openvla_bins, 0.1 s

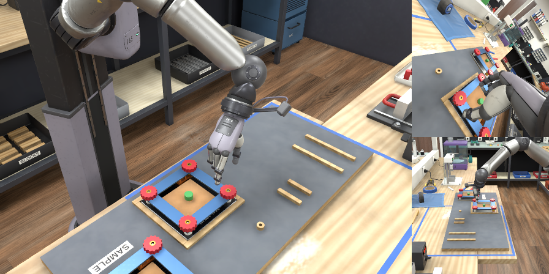R 43 68 806, 0 79 61, -54 52 -66, 40, tips 12 3 104, 13 76 105, 6 37 62, -9 33 55. Camera 660, 0 -79 -61

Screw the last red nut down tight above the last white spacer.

120 115 128 128 128 128 129 128 128 128 128 128 128 128 128 128 128 128 128
